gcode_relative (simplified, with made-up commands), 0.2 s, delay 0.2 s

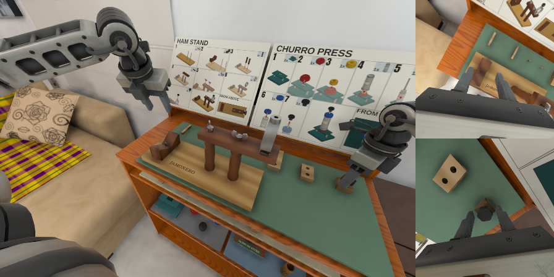R 547 -210 53, 0 0 -100, 85 -53 0, 48. L 432 356 210, 39 11 -91, 24 -97 -1, 50. Base. Camera 117 38 425, 70 34 -62, 44 -90 0

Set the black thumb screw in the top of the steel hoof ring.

T1 G91 G1 X-0.1 Y0.0 Z0.7 A0.0 B0.0 C0.0 S8.5
